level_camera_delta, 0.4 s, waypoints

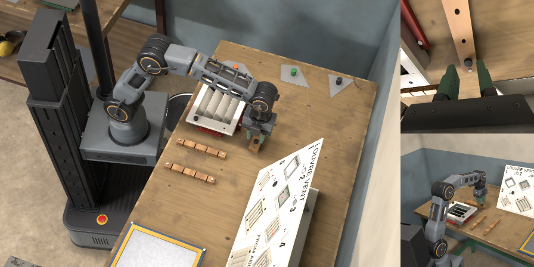R 192 1327 934, -1 100 -1, 93 1 -37, 32. Base. Camera 1386, 1 82 58, 100 -1 0

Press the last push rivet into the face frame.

R502508500501499499500 B500500500
